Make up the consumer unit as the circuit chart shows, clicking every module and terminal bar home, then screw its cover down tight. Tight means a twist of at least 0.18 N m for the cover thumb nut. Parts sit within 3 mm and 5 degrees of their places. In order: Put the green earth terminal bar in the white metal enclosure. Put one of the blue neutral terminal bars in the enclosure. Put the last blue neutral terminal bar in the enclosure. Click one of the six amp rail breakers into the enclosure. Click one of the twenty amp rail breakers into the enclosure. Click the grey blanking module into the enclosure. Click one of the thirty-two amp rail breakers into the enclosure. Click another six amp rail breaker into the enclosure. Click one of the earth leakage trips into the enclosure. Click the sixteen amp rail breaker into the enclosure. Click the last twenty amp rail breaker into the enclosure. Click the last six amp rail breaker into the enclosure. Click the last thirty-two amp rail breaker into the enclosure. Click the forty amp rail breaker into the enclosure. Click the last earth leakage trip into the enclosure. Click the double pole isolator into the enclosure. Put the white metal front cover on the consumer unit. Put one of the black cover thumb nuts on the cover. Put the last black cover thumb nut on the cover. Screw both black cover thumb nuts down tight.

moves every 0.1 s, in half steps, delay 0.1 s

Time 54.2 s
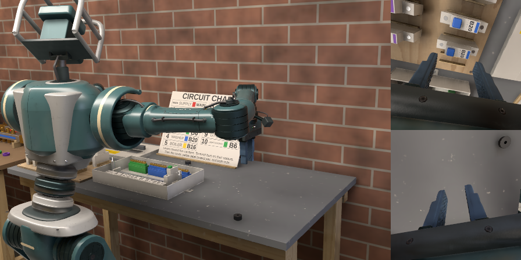C513 R538605597500600500441500419030e519555525 L396614711500600499559500581058e323563695

hold
hold
L500500500
L500502500
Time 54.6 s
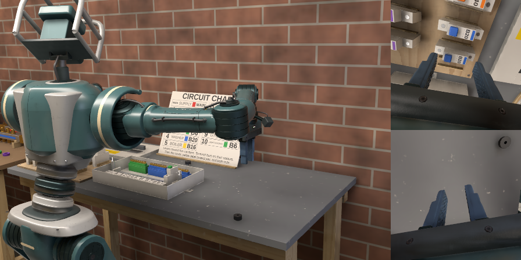C513 R538605597500600500441500419030e519555525 L395614713500600500559500581058e322563695

L500514500
L501530498
L501540498
L501542498
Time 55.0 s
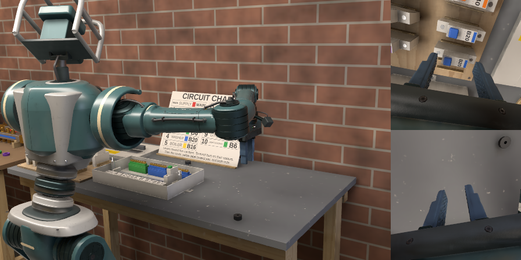C513 R538605597500600500441500419030e519555525 L395618712500600500559500581058e322564695

L500538500
L498528499500500500477
L500514500
hold
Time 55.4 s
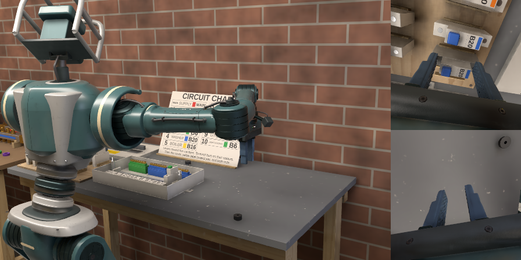C513 R538605597500600500441500419030e519555525 L395624712500600500559500581058e322566695

L500500500
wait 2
L500498500
L500472500
L502438501e499476502
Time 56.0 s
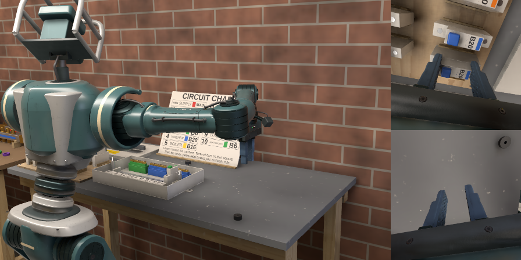C513 R538605597500600500441500419030e519555525 L395625712500600500559500581044e322566695

L502410501e501468503
Re498494499 L503402499e503468503
L513416488
L529438472
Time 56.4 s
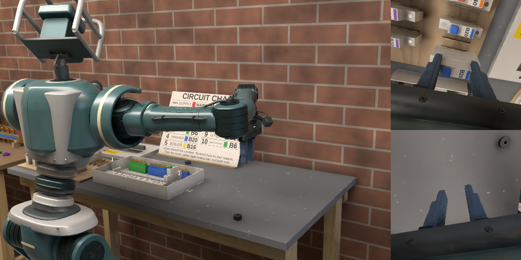C513 R538605597500600500441500419030e519554525 L395608712500600500559500581044e322560695

L555464447500500500500
L577484425
L588496412
Re498500499 L591500409e591492524
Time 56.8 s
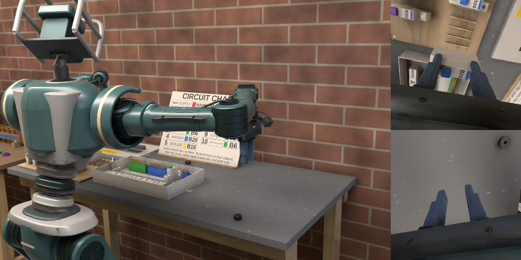C513 R538605597500600500441500419030e519554525 L405600702499600500559500581044e331558699

L591500409e598488517
L591498411
L591498409
L591498409
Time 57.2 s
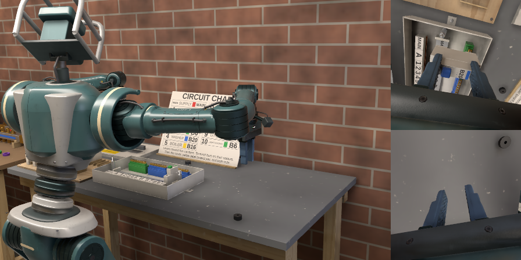C513 R538606597500600500441500419030e519555525 L424600683499600500559500581044e353557703

L591500409
L589500410499500497500
L589500410
L586500414
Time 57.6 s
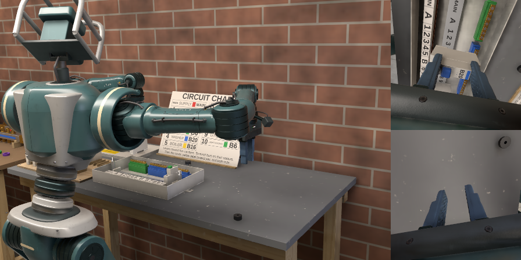C513 R538605597500600500441500419030e519555525 L443600663499600500559500581044e378555699

L578514424
L569532435
L558558449
L551578458
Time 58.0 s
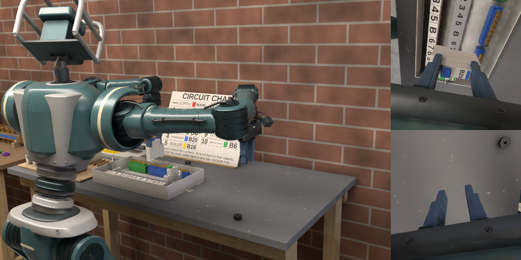C513 R538605597500600500441500419030e519555525 L460603647500600500559500581044e398556690

L538578471
L526562481
L513536492
L505512498
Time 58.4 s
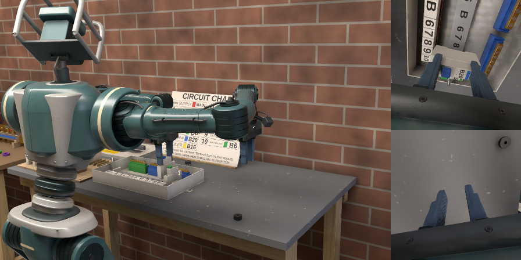C513 R538605597500600500441500419030e519555525 L468618640500600500559500581044e407563683

hold
hold
L503506499
L506514496
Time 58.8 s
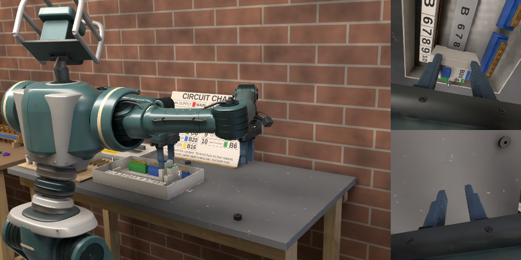C513 R538605597500600500441500419030e519555525 L469619639500600500559500581044e407564683

L504518495499500502500
L501516498
L500516500
L500520500
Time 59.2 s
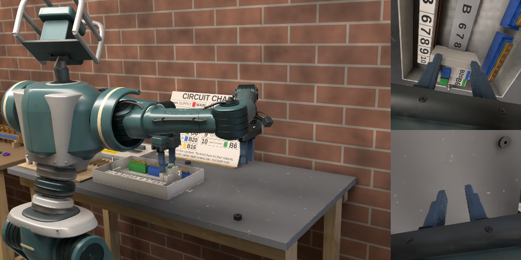C513 R538605597500600500441500419030e519555525 L470623639499600499559501581044e408566682

L500524500
L500530500
L500536500
L499538502
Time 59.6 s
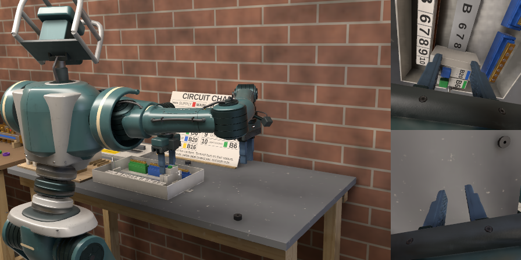C513 R537605597500600500441500419030e519555525 L470624639500600499559501581044e408567682

hold
L497534501
L497518501
L497502501
L497498501
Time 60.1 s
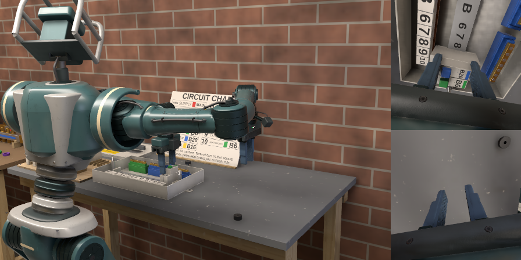C513 R538606597500600500441500419030e519555525 L470624639500600500559500581044e408567682

L497496501
hold
hold
L500500500500500500500
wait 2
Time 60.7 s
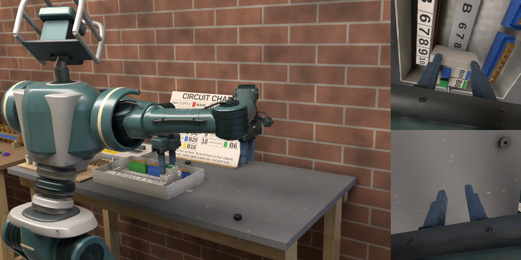C513 R538605597500600500441500419030e519555525 L470624639500600500559500581044e408567682

hold
L500500500500500500514
hold
L497498501
hold
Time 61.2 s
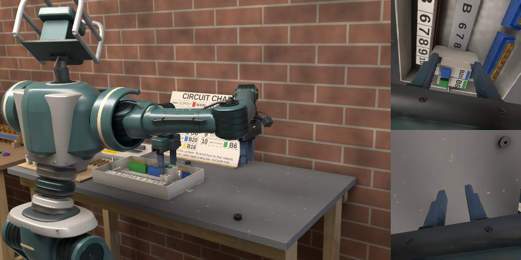C513 R538605597500600500441500419030e519555525 L470624639500600500559500581058e408567682

hold
hold
L500498500
L499476504
L493450508
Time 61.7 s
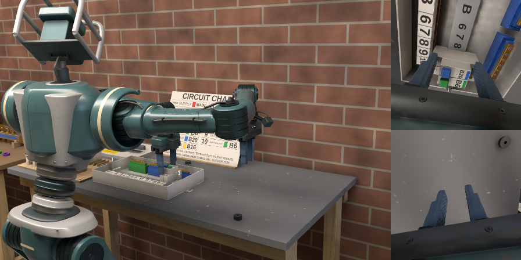C513 R538605597500600500441500419030e519555525 L470623639500600500559500581058e408566682

L470446525
L442460550
L420478571
L405492583497500501500
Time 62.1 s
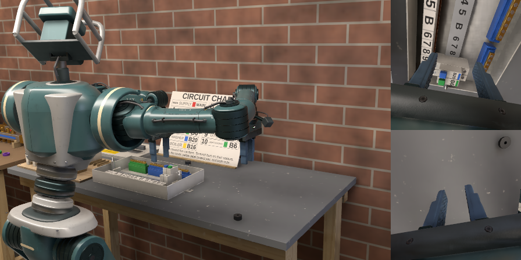C513 R538606597500600500441500419030e519555525 L463614644500600500559500581058e402561688

L397500587
L397502589
L397502589
L396502591
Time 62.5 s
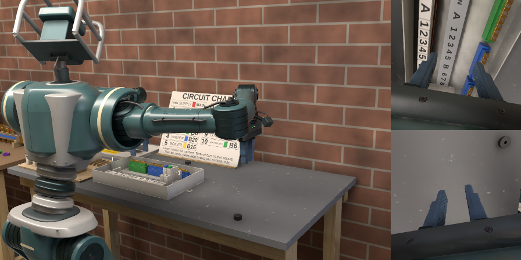C513 R538605597500600500441500419030e519555525 L440613665500600499559501581058e377561700

L397502589502500501500
L397502587
L397500587
L397500589
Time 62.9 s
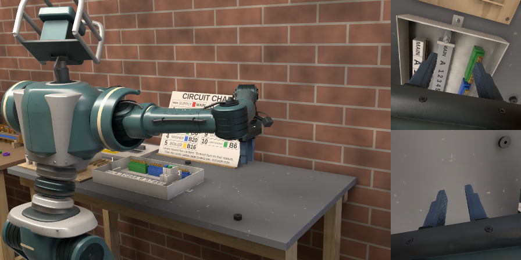C513 R538605597500600500441500419030e519555525 L418613684501600499559500581058e348562702

L397502589
L397502589
L397500589
L397500589501500503500
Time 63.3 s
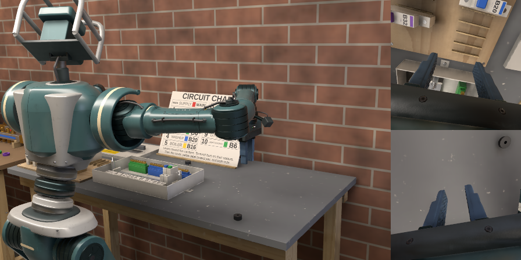C513 R538605597500600500441500419030e519555525 L397613702501600499559500581058e324562696

L397502589
L397502587
L397500587
L397500589
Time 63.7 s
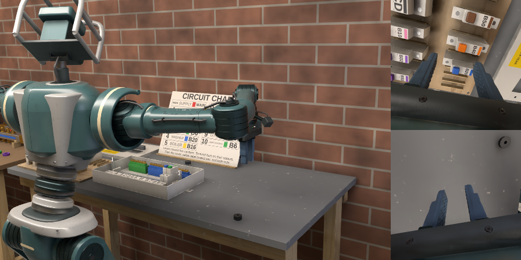C513 R538605597500600500441500419030e519555525 L375613721500600499559500581058e310561688

L397502587
L397502587
L400500586
Re498500499 L404500581e505494504
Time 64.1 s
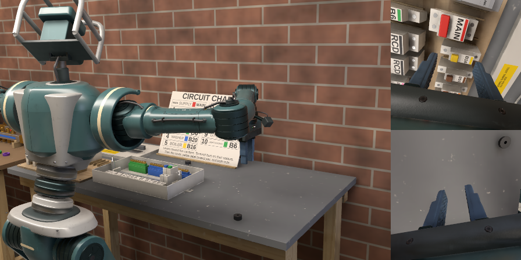C513 R538605597500600500441500419030e519555525 L354614740500600499559500581058e305561683

L424500566
L444500550
L471500528
L490500511
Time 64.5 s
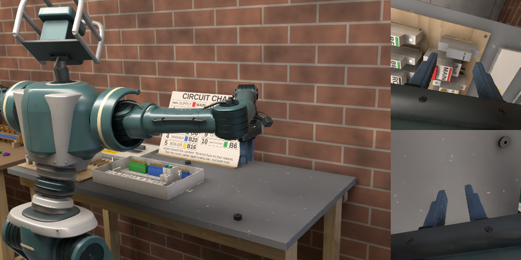C513 R538605597500600500441500419030e519555525 L339614753500600499559500581058e306560685

L499500502
hold
hold
L503514503
L504530506
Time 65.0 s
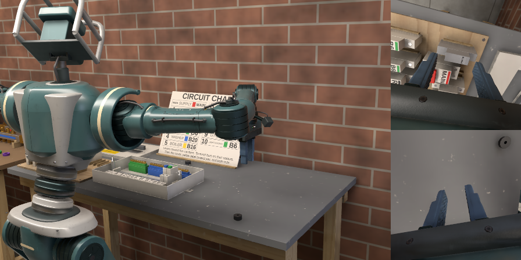C513 R538605597500600500441500419030e519555525 L338614754500600500559500581058e307560685

L505542504
L502544501
L500536500
L500526500500502500477
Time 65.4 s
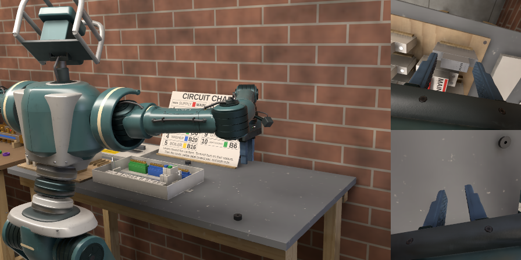C513 R538605597500600500441500419030e519555525 L339621754500600500559500581058e308562686

L500514500
hold
hold
L500498500
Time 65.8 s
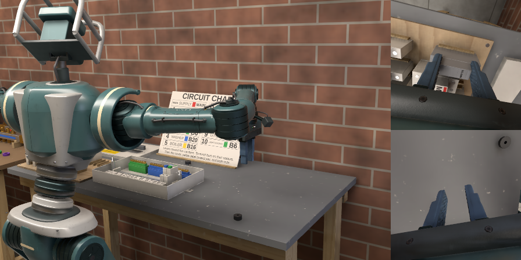C513 R538605597500600500441500419030e519555525 L339625755500600500560500580044e308563686

L500470500
L500434500
L502408501
L503402497
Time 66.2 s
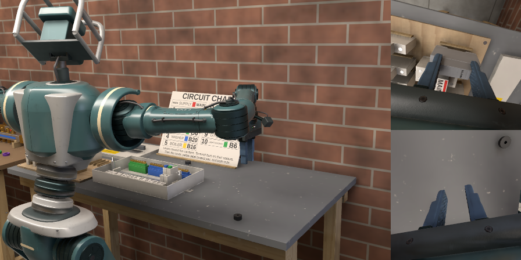C513 R538605597500600500441500419030e519555525 L339618755500600500560500580044e308562686

L520418486
L539442467
L564468444500498500500
L588486425
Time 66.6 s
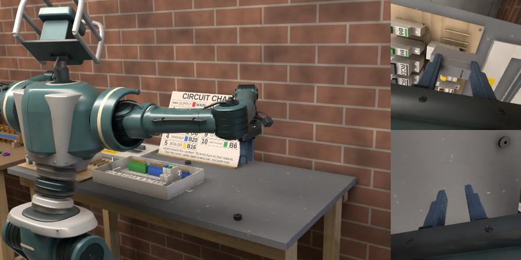C513 R538605597500600500441500419030e519555525 L341602752500600500560500580044e307559686

L598498416
Re498500499 L601502413e503494503
L601502413
L601500413
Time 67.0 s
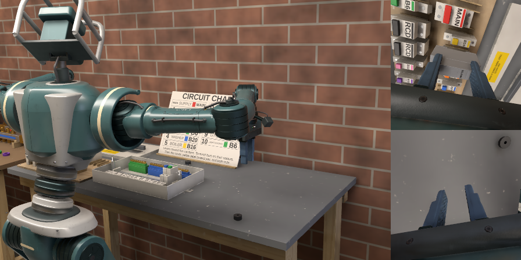C513 R538605597500600500441500419030e519555525 L362600734499600501559500581044e306558685

L603502411
L603502411
L601500413e554494534
L601500411e563492537
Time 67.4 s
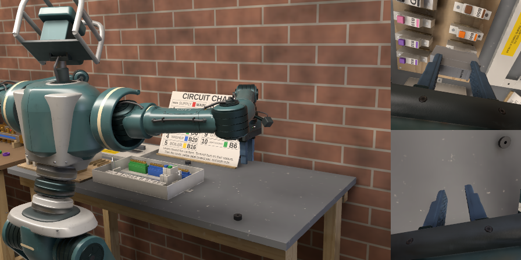C513 R538605597500600500441500419030e519555525 L383600715499600501559500581044e313558690

L601500413499500497500e576490537
L603500413
L601500411
L601500411
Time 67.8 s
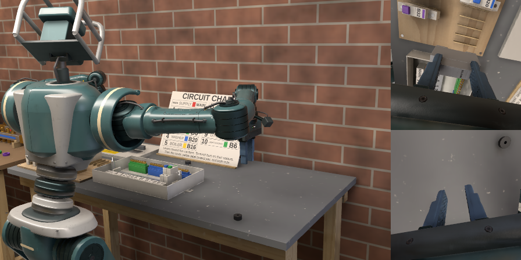C513 R538605597500600500441500419030e519555525 L404600696500600500559500581044e329556698

L601500411
L601500413e621488511
L599500412e628486498
L599500412e627486488
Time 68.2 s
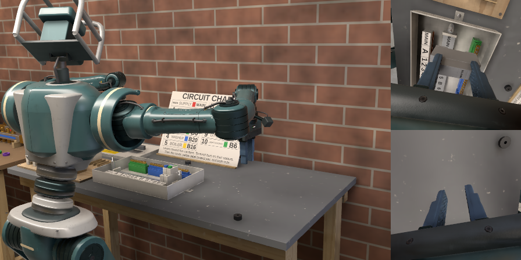C513 R538605597500600500441500419030e519555525 L422600679500600500559500581044e355555703

L601500413
L598500414
L592510420
L583524427
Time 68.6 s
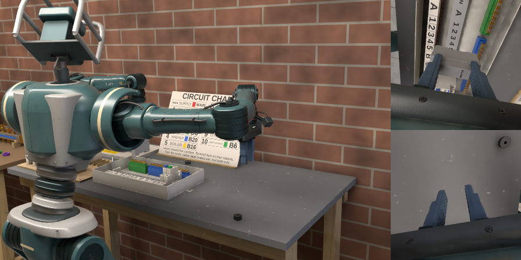C513 R538606597500600500441500419030e519555525 L446600658499600500559500581044e382552698

L572554441
L561580454
L545584467
L531568479
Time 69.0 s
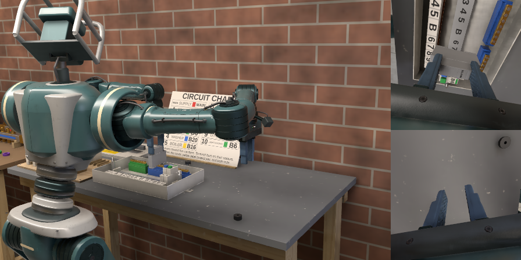C513 R538605597500600500441500419030e519555525 L461610645499600500559500581044e400557689

L516540491
hold
L499502502
hold
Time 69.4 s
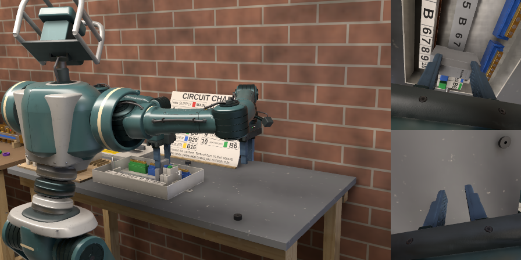C513 R538605597500600500441500419030e519555525 L466619642500600500559500581044e404562686

hold
L501506498
L503512497
L503516497
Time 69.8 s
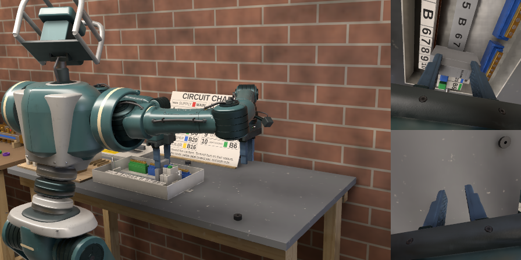C513 R538605597500600500441500419030e519555525 L466620642500600500559500581044e404562686

L503516497
L501518498
L500520500
L499526502500500500500
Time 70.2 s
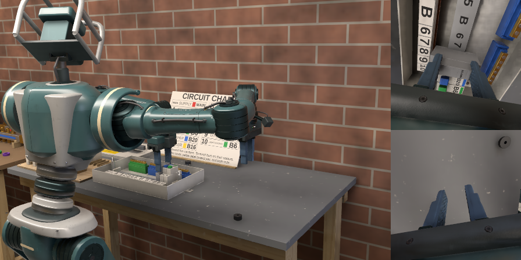C513 R538605597500600500441500419030e519555525 L466623641500600500559500581044e405564685

L499534502
L499536502
L497538501
hold
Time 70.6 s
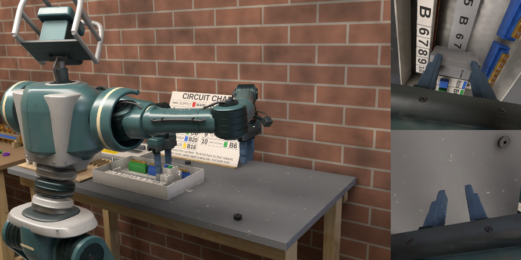C513 R537605597500600500441500419030e519555525 L466624641501600500559500581044e405564685

L497536501
L497522501
L497502501
L498496499
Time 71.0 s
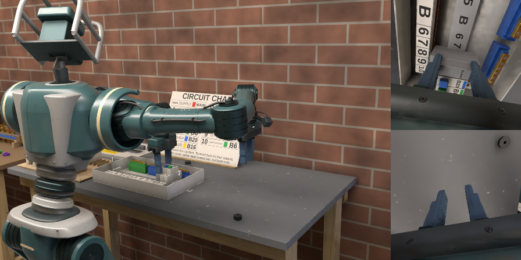C513 R537605597500600500441500419030e519555525 L466624641501600500559500581044e405564685

hold
hold
hold
L500500500500500500500
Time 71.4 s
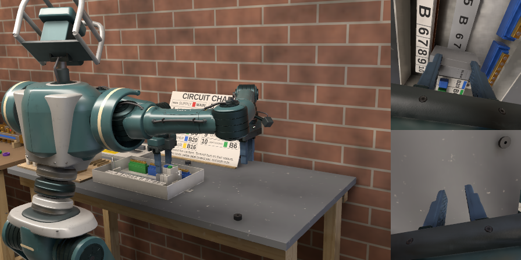C513 R538605597500600500441500419030e519555525 L466624641501600500559500581044e405564685

hold
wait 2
L500500500500500500514
hold
L498498499499500502500
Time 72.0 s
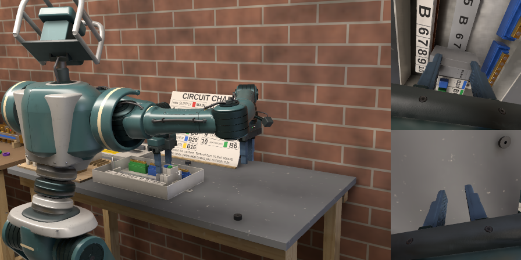C513 R538605597500600500441500419030e519555525 L466624641501600500559500581048e405564685

hold
L500498500
hold
hold
L497482501
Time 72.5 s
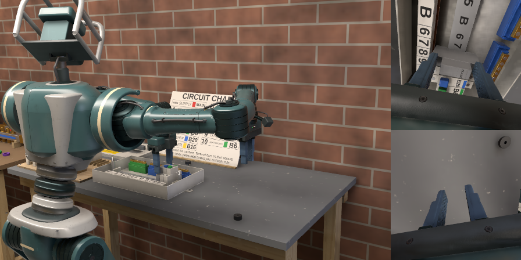C513 R538605597500600500441500419030e519555525 L466624641500600500559500581058e405564685

L492456504
L474446514
L451454525
L421472542
